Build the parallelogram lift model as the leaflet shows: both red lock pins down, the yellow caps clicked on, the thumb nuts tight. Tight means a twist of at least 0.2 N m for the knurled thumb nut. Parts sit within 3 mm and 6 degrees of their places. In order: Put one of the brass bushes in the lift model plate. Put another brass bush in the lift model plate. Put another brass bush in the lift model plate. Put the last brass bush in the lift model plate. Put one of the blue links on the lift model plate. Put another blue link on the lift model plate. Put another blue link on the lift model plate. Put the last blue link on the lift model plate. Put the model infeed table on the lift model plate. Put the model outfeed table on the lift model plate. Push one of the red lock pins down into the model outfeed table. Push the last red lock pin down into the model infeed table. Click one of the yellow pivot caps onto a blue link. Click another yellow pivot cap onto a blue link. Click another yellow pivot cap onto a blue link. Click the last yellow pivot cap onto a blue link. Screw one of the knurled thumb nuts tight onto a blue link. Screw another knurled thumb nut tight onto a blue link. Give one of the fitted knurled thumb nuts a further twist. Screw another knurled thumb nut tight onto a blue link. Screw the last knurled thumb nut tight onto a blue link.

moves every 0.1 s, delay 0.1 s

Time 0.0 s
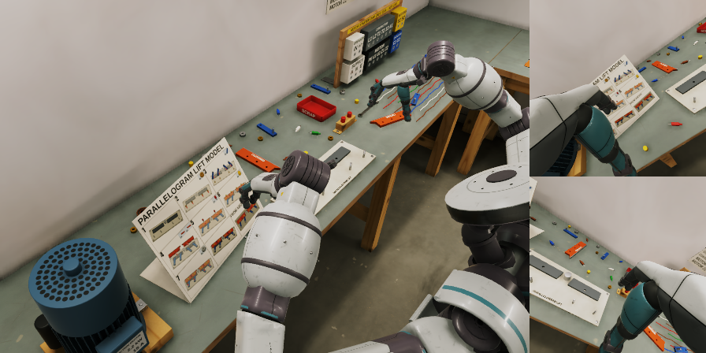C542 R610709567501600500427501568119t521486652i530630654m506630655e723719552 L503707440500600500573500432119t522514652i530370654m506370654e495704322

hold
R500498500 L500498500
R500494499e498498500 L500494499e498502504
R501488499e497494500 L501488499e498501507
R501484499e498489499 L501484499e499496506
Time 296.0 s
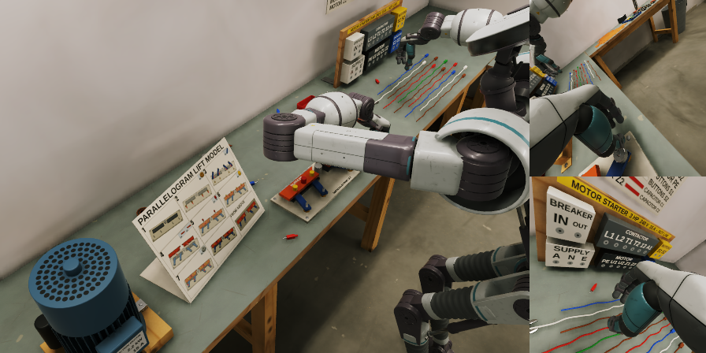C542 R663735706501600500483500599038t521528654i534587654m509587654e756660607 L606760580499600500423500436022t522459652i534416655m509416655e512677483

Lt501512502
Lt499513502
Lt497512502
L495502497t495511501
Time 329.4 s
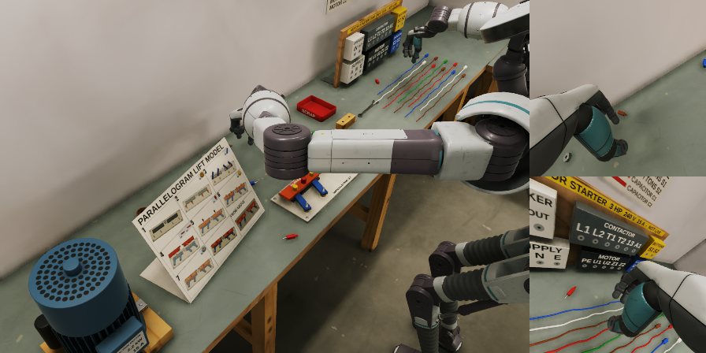C542 R675735723501600500482500598038t521528654i534587654m509587654e769660625 L478750579501600501581500441022t521472653i522412654m509446593e513664451

L464500500499464501500e503504535
L464501499499464502500e505505537
L464501499499463502500e507507542
L464503499498464501500e510508547
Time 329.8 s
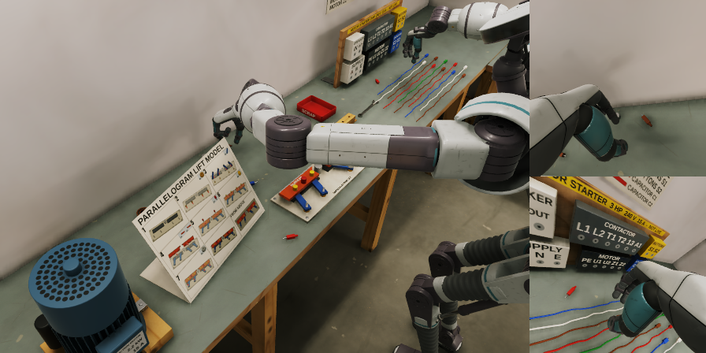C542 R675735723501600500482500598038t521528654i534587654m509587654e769661625 L463750578501600501599499489022t521472653i522412654m509446593e514666463

L462507499498468501500e512511549
L461509500499473501500e514513549
L465516499499483502500
L472520499
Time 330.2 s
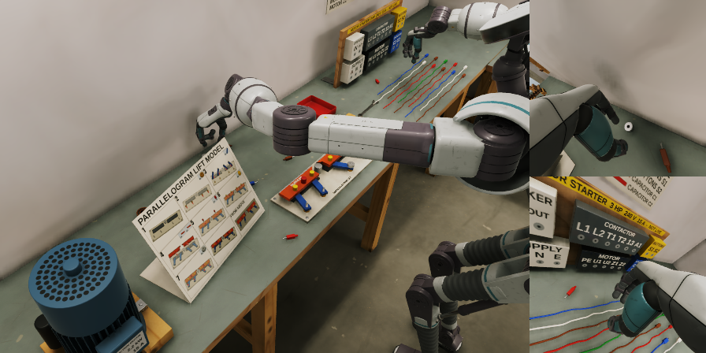C542 R675735723501600500482500598038t521528654i534587654m509587654e769661625 L447754578501600501595498532022t521472653i522412654m509446593e519670482

L482519499
L493515500
L499510501
L501507501
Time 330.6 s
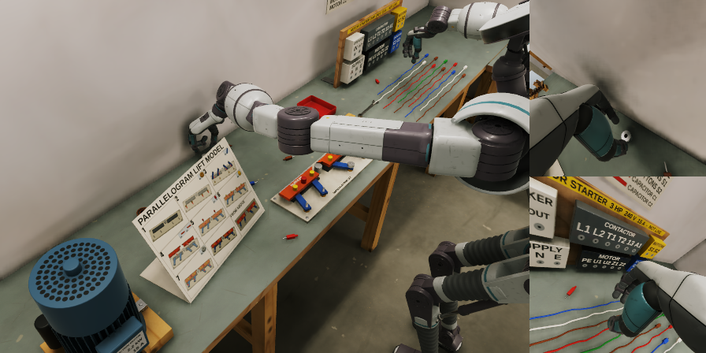C542 R675735723501600500482500598038t521528654i534587654m509587654e769661625 L440761577500600500594500534022t521472653i522412654m509446593e523676490

hold
hold
hold
L500508501
L501515502
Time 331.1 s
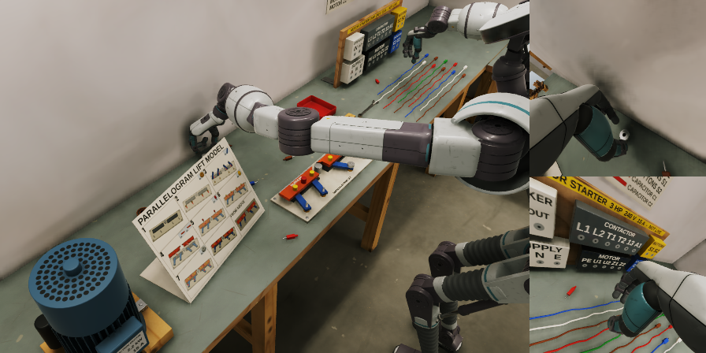C542 R675735723501600500482500598038t521528654i534587654m509587654e769661625 L441762578500600500594500534022t521472653i522412654m509446593e523677490

L501517501
L500513501500500500500
L500510499
L501507500
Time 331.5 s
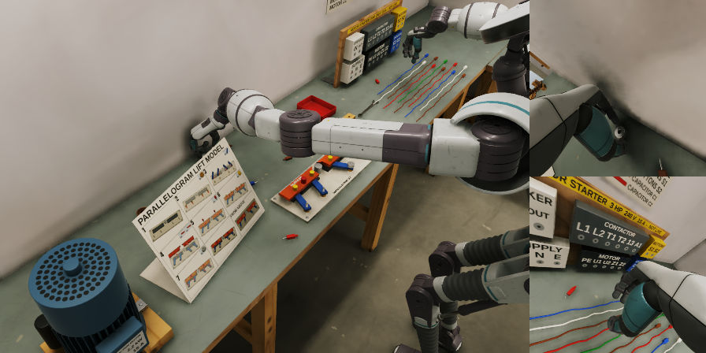C542 R675735723501600500482500598038t521528654i534587654m509587654e769661625 L441768578500600500594500533022t521472653i522412654m509446593e525681492

L500503500
hold
Lt500501500
Lt500497500
Lt500494500i500504500
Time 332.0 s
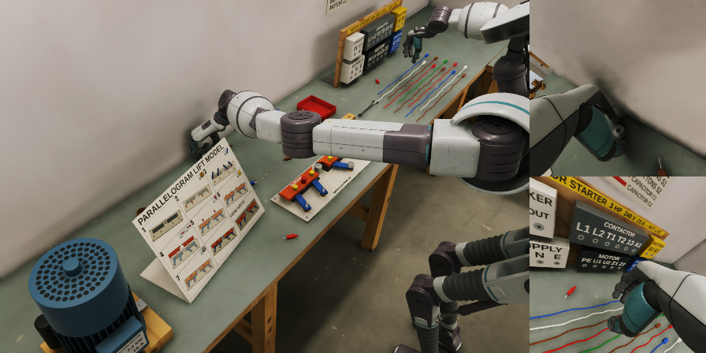C542 R675735723501600500482500598038t521528654i534587654m509587654e769661625 L441769578500600500594501533022t521472653i522412654m509446593e525682492

Lt500495500
Lt500495500
Lt500495500i500504500
Li501504500
Lt500495500i500504500
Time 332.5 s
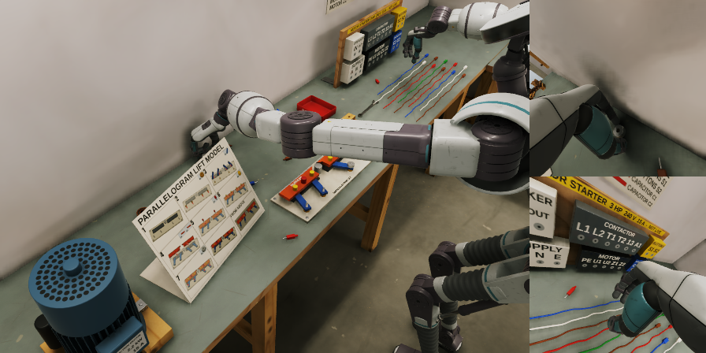C542 R675735723501600500482500598038t521528654i534587654m509587654e769661625 L441769578500600500594500533017t521468653i523415655m509446593e525682492

Lt500495500i501505500
Lt500495500
Lt500494500i501505500
Lt500496499i500501500
